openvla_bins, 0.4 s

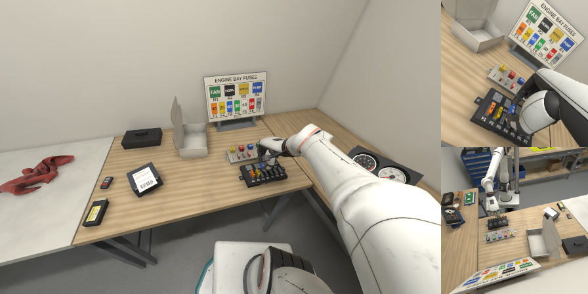R 198 83 678, -1 72 70, -22 -68 70, 8, tips 22 49 176, 22 93 178, 9 64 89, -15 60 80, -31 59 72. Base. Camera 641, 0 -72 -69

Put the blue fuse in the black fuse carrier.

131 140 137 128 128 128 0 128 128 128 128 128 128 128 128 128 128 128 128 128 128 128 128 128 128
